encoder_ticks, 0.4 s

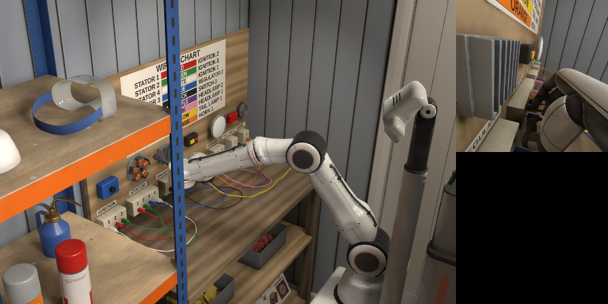R joints -15 30 86 -93 87 118, 765 -56 52, 48 -33 -81, -10 -94 33, 8, tips 22 46 155, 26 88 157, 9 61 99, -14 57 85, -31 56 77. Torso joints 277. Base. Camera -292 1284 1011, 50 -74 -45, -83 -56 1
1879,2384,3029,990,3039,3392,8,22,46,155,26,88,157,9,61,99,-14,57,85,-31,56,77,277,0,0,2048

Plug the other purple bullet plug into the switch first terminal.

1881,2368,3056,990,3011,3398,11,27,42,155,25,88,156,9,62,105,-14,57,92,-31,56,82,276,0,0,2048
